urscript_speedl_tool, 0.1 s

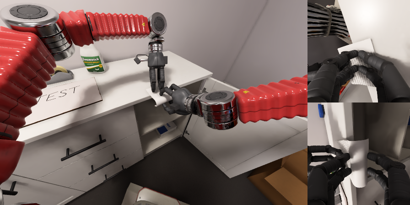R 57 305 342, -41 52 75, 25 86 -45, 33, tips 19 -24 146, 18 25 147, -18 25 146, -18 -24 147. L 15 282 384, 5 91 -40, -12 41 91, 0, tips 19 5 146, 18 -8 147, -18 -7 146, -18 7 146. Head 16 44. Camera 1119, 0 70 72, 100 0 0

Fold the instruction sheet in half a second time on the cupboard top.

speedl(in_tool([-0.004, -0.016, -0.001, 0.00, 0.00, 0.00]), a=5) # right
rq_move(198) # right
set_thumb([0.000, 0.027, 0.000]) # right
set_index([0.000, -0.032, 0.001]) # right
set_middle([0.000, -0.029, 0.001]) # right
set_ring([0.000, 0.041, 0.001]) # right
speedl(in_tool([0.000, 0.000, 0.000, 0.00, 0.00, 0.00]), a=5) # left
rq_move(255) # left
set_thumb([0.000, 0.000, 0.000]) # left
set_index([0.000, 0.000, 0.000]) # left
set_middle([0.000, 0.000, 0.000]) # left
set_ring([0.000, 0.000, 0.000]) # left
set_head([0.00, 0.00])
